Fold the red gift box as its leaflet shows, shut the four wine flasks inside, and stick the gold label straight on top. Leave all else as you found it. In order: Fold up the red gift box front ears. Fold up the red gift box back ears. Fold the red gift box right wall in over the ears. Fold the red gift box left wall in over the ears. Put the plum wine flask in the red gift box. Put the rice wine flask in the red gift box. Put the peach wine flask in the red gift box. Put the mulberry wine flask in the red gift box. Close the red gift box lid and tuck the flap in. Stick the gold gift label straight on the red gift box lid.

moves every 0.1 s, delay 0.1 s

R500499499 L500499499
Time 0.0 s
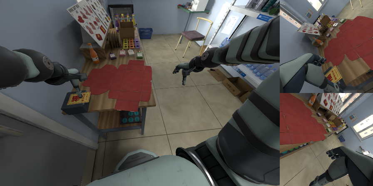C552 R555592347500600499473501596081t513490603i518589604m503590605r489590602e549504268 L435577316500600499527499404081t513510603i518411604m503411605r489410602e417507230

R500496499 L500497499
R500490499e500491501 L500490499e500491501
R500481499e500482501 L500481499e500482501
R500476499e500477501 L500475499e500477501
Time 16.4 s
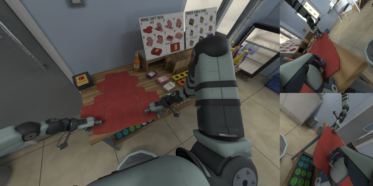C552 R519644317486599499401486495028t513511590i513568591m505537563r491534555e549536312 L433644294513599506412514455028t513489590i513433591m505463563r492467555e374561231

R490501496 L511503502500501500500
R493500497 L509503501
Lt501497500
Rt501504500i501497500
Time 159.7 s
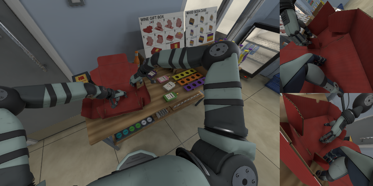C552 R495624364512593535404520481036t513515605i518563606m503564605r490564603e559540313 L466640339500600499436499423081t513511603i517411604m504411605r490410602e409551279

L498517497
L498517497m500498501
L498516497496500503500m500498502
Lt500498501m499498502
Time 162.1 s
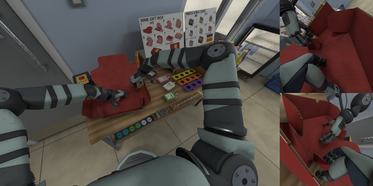C552 R495624366512593535404520481036t513515605i518563606m503564605r490564603e558541315 L466641341501600503436503423081t513511603i517411604m503411605r490410602e409553281

Rt507527496i500482496 Lm497491499
Ri500482495
Ri499482493 Lt502491502
Rt501510497i499484492
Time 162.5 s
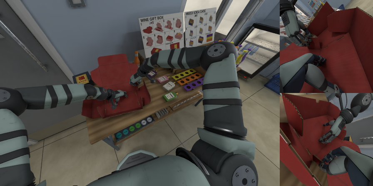C552 R495624366512593535404520481008t518536603i518548603m503564605r490564603e558541315 L466641341501600502436502423081t512511603i517411604m503410605r490410602e409553281

Rt502515495i499483491 Lm498492500
Rt502521491 Lt502490502
Rt502527486 Lt502491502
Rt502529483 Lt502493501
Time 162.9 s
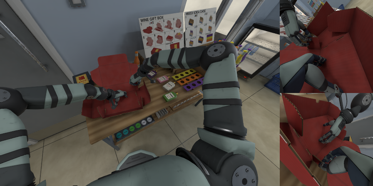C552 R495624366512593535404520481007t518536604i517546602m503564605r490564603e558541315 L466641341501600502436502423081t513510603i517411604m503409605r490410602e409553281

Rt502530482 Lt502494501
Rt502529481 Lt502495501m498493501
Lt501497500m498494501
hold
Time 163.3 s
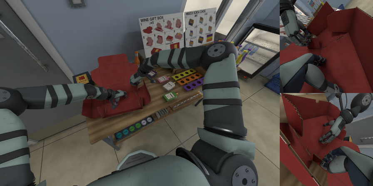C552 R495624366512593535404520481005t517540603i518549603m503564605r490564603e558541315 L466641341500600502436502423081t513509603i517411604m503407605r490410602e409553281

Lt501496500
Lm499498501
R500503503
R499504503500500500500 Lm499499501
R499504500501500500500
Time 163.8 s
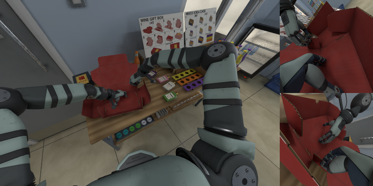C552 R495624366512593535404519481004t517540602i518550603m503564605r490564603e558541315 L466641341501600502436502423081t513510602i517411604m503406605r490410602e409553281

R501505497502500501500 Lm499500501
R502506494503499502500 Lm499501501
R503507493503499502500
R503508492504500501500 Lm499502501
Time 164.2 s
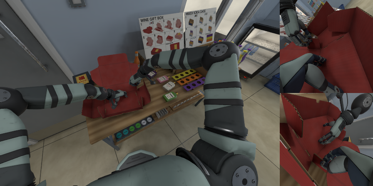C552 R494624365510592537404518481004t517540602i518550603m503564605r490564603e560541315 L466641341501600502436502423081t513510602i517411604m503406605r490410602e409553281

R504509492504500502500e512503499 Lt501495501m499503501
R504510491504500502500e513505500 Lm499504501
R503511492504499502500 Lm500505501
R503512492504499502500 Lm500506502
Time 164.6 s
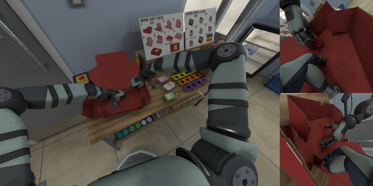C552 R495626360507590543403516482004t517541602i517550603m503564605r490564603e565542314 L466641341500600502436502423081t513511602i517411604m503407604r490410602e409553281

R504513493503500502500 Lt501494501
R504514494503500501500 Lm500507503
R504514496503500501500
R503514496504499501500 Lm500508503
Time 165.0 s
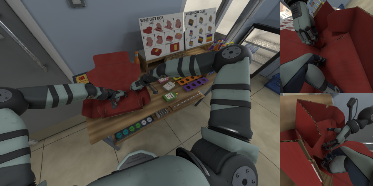C552 R496629357503587548403514481003t518541602i517551603m503564605r490564603e569543313 L466641341500600502436501423081t513511602i517411604m503407604r490410602e409553282

R503513497504500502500 Lm500509503
R503512499503500501500 Lm501510503
R502511501502500501500 Lm501511503
R502510502
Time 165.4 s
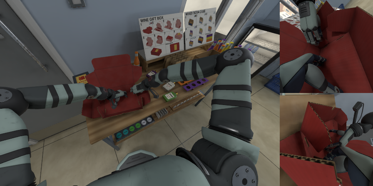C552 R496632354500585553402512481003t518542602i517551603m503564605r490564603e571545313 L466641341500600502436502423081t513511602i517411604m503407604r490410602e409553282

Lm501512503
R501506504 Lm501512504
Lm501513504
Lm501513504
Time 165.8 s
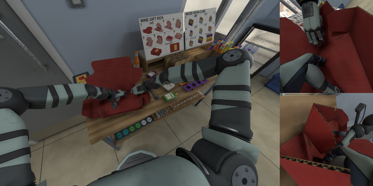C552 R497633353499584554402511481003t518542602i517551603m503564605r490564603e572546313 L466641341500600502436502423081t513511602i517411604m503407604r490410602e409553282

Lm501514503
Lt500494501
L498513496m501514503
L498507496
L497496496m501515503
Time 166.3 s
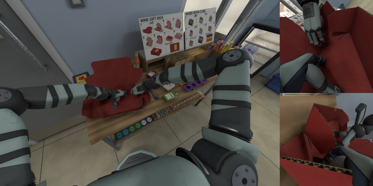C552 R496633353499584554402511481003t518542602i518551603m503564605r490564603e572546313 L466641341500600502436502423081t513509602i517411604m503408605r490410602e409553281

L496482494497502501500
L494468490501506500500t500503501m501511501
L491459485506511498500m500495499e478482475
L488458480508514497500t500503500m499490498
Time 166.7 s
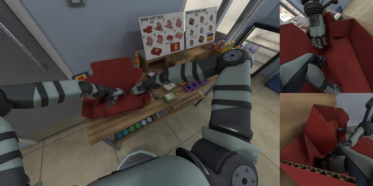C552 R497633352499584554402511481003t517542602i517551604m503564605r490564603e572546311 L464632337500600502432502427078t513508604i517411604m504423608r490410602e407547276

L485459479509515496500t500502500m499489498
L481465478508515494500
L477473478507515493500
L470485478506514491500
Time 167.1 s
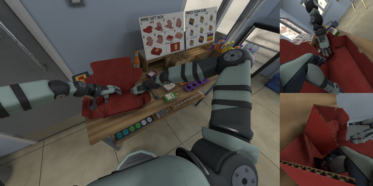C552 R497633353499584554402511481003t517542601i517551604m503564605r490564603e572546312 L458616329509599514419516444081t513511603i517411604m503411606r490410602e394542262

L465496478504514489500
L461504477503513487500
L459508477502513487500
L461509478502512487500
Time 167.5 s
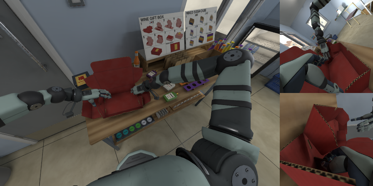C552 R497633353499584554402511481003t517542602i517551604m503564605r490564603e573546312 L444614320529594517414533462081t513510603i517411604m503411606r490410602e382549246

L464509480502512488500
L473507484502509491500
L483505490501506494500
L492502495
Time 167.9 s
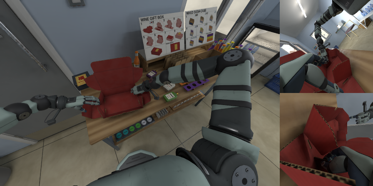C552 R497633353500584554402511481003t517542602i517551604m503564605r490564603e573546312 L431617313545588514415547476081t513510603i517411604m503411606r490410602e376558238

hold
hold
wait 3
L502500500
hold
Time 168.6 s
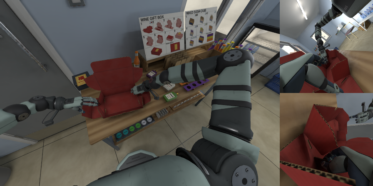C552 R497633353500584554402511481003t517542602i517551604m503564605r490564603e573546312 L429617312547587513416549477081t513510603i517411604m503411606r490410602e376559238

hold
hold
Lt503498501i500499499m500499500
Lt525483502i501492497m500493499r500498499
Lt546457492i503478487m500483496r499490496
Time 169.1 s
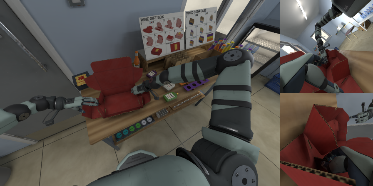C552 R497633353500584554402511481003t517542602i517551604m503564605r490564603e573546312 L430617312547587513416549477081t513510603i517411604m503411606r490410602e376559238

Lt546434476i504472481m500471488r498483493
Lt519424461i504476481m501472486r496473483
Lt490439465m501482488r497482487
Lm500491492r498489491
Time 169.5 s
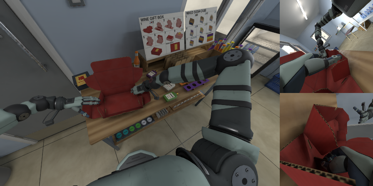C552 R497633353500584554402511481003t517542602i517551604m503564605r490564603e573546312 L430617312547587513416549477051t568448583i521388590m503383596r488392594e376559238

Lt484486493i501496495m500494494r499494494
Lt492496498
L500502499
L500508499t499500500
